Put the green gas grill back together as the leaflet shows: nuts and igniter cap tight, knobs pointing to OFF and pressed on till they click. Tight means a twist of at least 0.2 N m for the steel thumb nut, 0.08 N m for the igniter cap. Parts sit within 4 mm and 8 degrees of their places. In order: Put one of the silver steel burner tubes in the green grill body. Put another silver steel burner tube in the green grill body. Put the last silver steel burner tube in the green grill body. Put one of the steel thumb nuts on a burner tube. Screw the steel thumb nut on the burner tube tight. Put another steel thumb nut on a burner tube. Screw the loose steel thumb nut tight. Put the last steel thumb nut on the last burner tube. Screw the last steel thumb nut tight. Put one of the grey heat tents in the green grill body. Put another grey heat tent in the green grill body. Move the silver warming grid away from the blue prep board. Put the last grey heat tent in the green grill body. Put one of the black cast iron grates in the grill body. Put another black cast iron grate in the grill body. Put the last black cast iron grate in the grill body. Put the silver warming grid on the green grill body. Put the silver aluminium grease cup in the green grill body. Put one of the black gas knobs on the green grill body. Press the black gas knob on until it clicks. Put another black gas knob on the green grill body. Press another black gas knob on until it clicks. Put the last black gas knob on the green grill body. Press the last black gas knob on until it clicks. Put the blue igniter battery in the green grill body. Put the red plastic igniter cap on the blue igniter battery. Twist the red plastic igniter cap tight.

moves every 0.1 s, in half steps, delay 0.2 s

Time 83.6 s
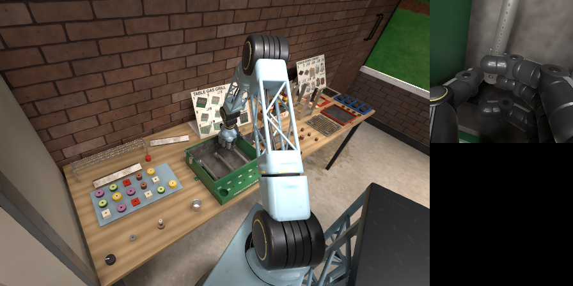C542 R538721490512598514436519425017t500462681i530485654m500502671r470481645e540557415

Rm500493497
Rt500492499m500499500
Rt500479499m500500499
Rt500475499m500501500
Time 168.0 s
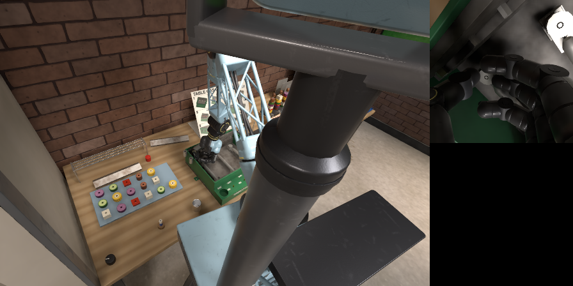C542 R504722460481598502598519489020t500455677i530485654m500498669r470481645e510546417

Rt500494499m500499501
Rt500504499m500498499
Rt500511499m500498499
Rm500496498
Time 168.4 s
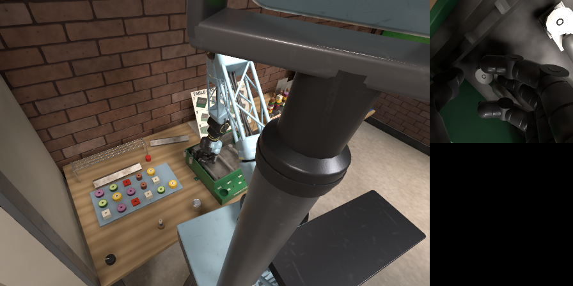C542 R504722459482598502598518490046t500435676i530485654m500504673r470481645e509546417

Rt500504500m500498499
Rt500499500
Rm500501500
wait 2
R501500504500478500500
R500500508500458500500
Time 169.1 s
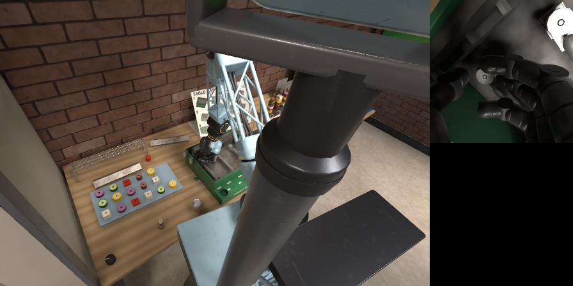C542 R504722459482598502598518490036t500442675i530485654m500502672r470481645e509546417

R500500513498448501500
R499500511498448501500
R499498511500454500500e491510505
R500498508500462500500
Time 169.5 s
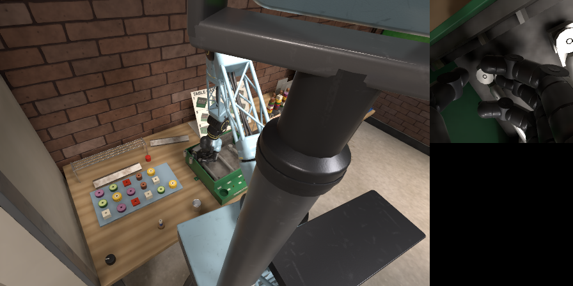C542 R504722461482598497597518514037t500442675i530485654m500502672r470481645e509548418

R499500504500478500500
hold
hold
hold
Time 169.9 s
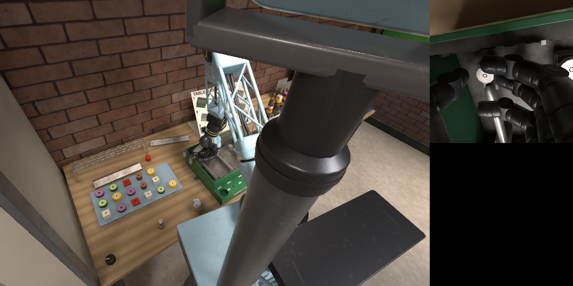C542 R503722462484598492590518540037t500442675i530485654m500502672r470481645e508549419

Rt500511500m500492495
Rt500517501m500488493
Rt500519500m500489493
Rt500517500m500492494
Rt500519498m500489492
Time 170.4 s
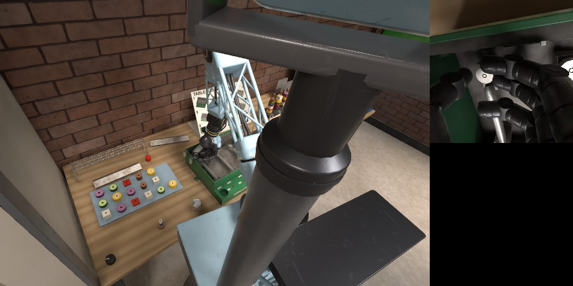C542 R503722462484598492590518540022t500450676i530485654m500496668r470481645e508549419

R501500502
hold
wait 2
R498504499500510500500
R494504493500520500500
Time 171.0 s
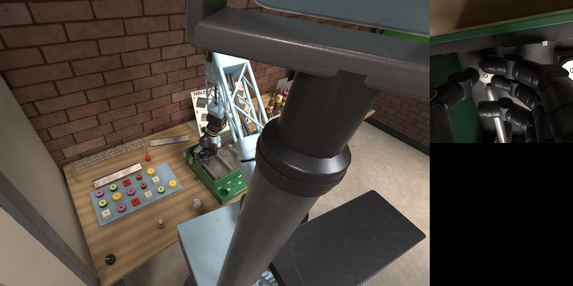C542 R503722462483598492590518541016t500456677i530485654m500496668r470481645e508549419

R491506492500524500500
R489506491499524498500m500486491
R487506491499524498500t500514498
R487508491500526500500m500484490
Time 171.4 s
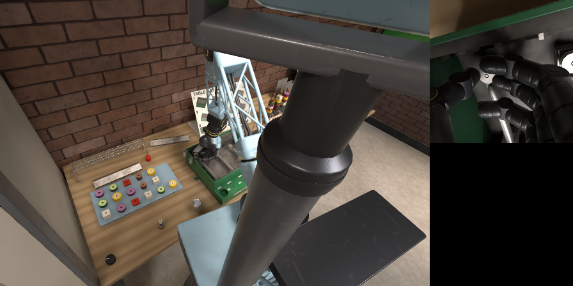C542 R503722462482598494593519530017t500458677i530485654m500498668r470481645e508548419

R489508491500526500500t500512498
R489508491499526498500t500511498
R487510491498524499500
R487510491498524501500
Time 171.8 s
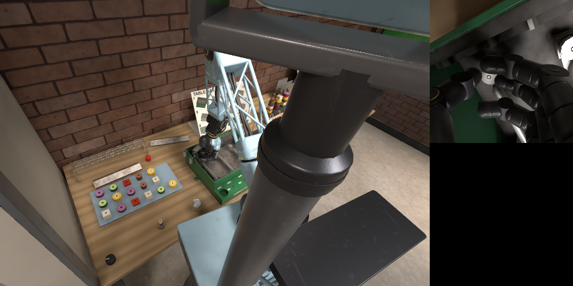C542 R502721461482598498597518513018t500460677i530485654m500501669r470481645e508547417

R486510489500524500500
R486510489500522500500
R486510489498514501500
hold
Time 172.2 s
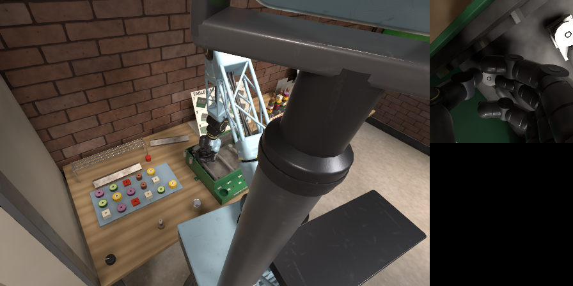C542 R502721461482598501598518496017t500461677i530485654m500501669r470481645e508546416

hold
R485508490498506499500
R486508487498512499500
R485508486498516501500
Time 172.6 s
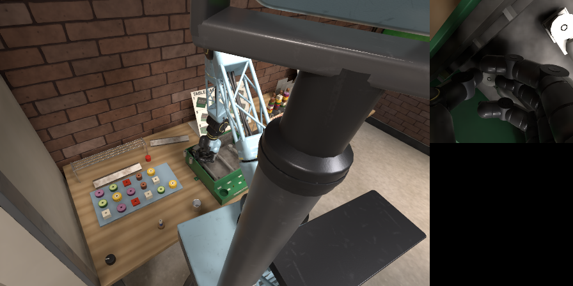C542 R502721461482598502598518489016t500462677i530485654m500501669r470481645e508546416

R485506484498514501500
R484508488500508500500
hold
hold
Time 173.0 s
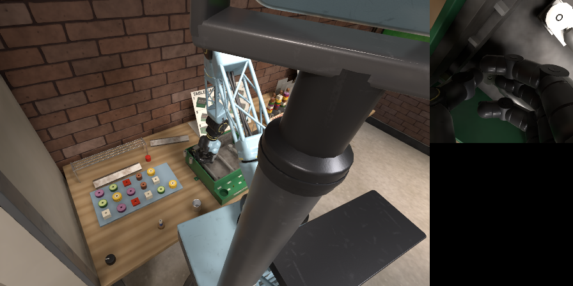C542 R502721459482598504596518479016t500462677i530485654m500501669r470481645e507545415

R498508492498496501500
R510506493498492501500
R510506493
R507506494
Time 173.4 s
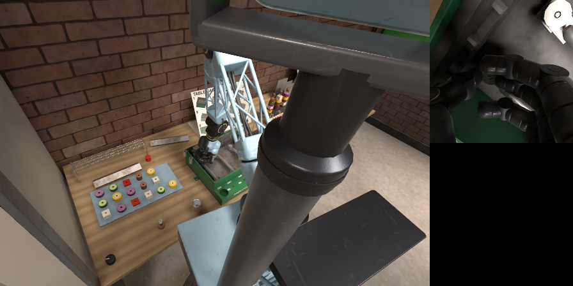C542 R502721459483598505596518478016t500461677i530485654m500500668r470481645e508545415

Rt500513498m500487491
R503504495
Rt500488500m500505504
Rt500476500m500506504
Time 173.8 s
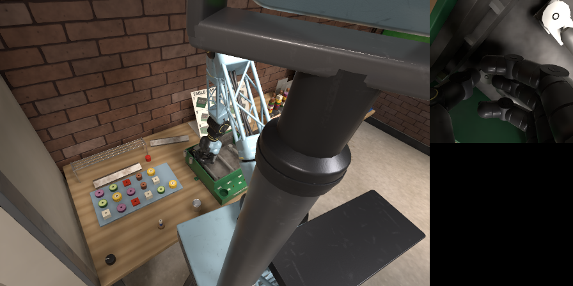C542 R503721459482598504596519480016t500458677i530485654m500497668r470481645e509545416

Rt500476499m500508505
R499502498t500479498m500504503
Rt500496499m500500501
Rt500502498
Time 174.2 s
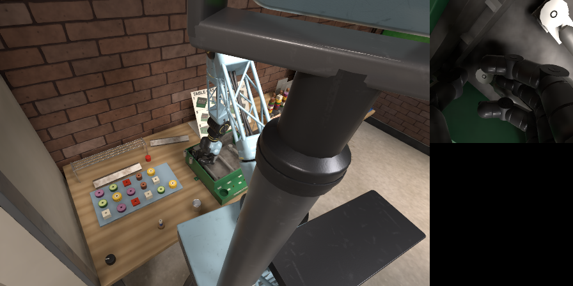C542 R504722459482598503596518481041t500438677i530485654m500503672r470481645e509545416

Rt500506498m500498499
Rt500509498
Rt500504500
Rt500500501
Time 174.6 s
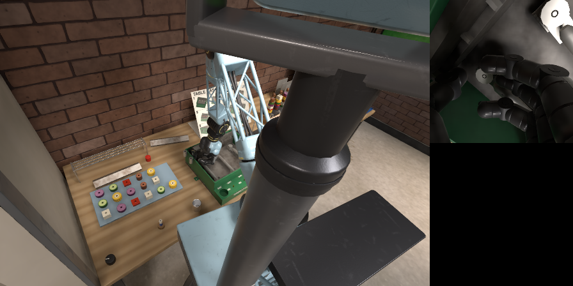C542 R504722458483598503597518481038t500441675i530485654m500502672r470481645e509546416

Rt500498501
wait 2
R501500504500482500500
R500500508500462500500
R501502512500456500500
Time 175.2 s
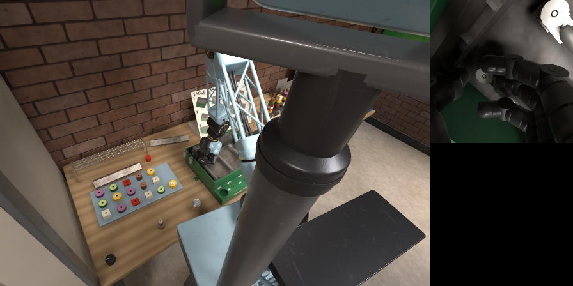C542 R504722458482598503597518482036t500442676i530485654m500502672r470481645e509546416

R499502511498454501500
R498502509498454501500e492512507
R496502509500456500500e492512507
R498502509500462500500e496510507
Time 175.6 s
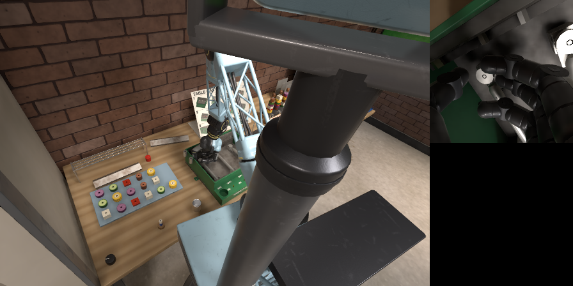C542 R504722461482598497597518515036t500442676i530485654m500502672r470481645e509547418

R498500509500470500500e497508505
R499500504500484500500e499504502
hold
hold
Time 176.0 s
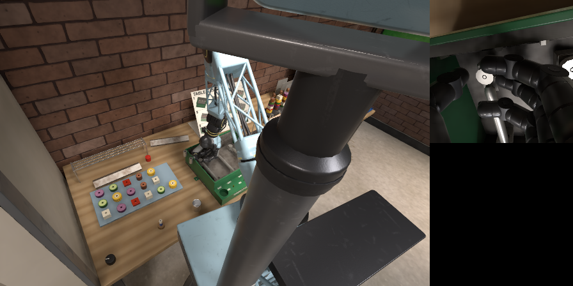C542 R503723462484598492590518540036t500442676i530485654m500502672r470481645e508549419

R502502499500500500500
hold
R500500500t500511500m500493495
Rt500518501m500489493
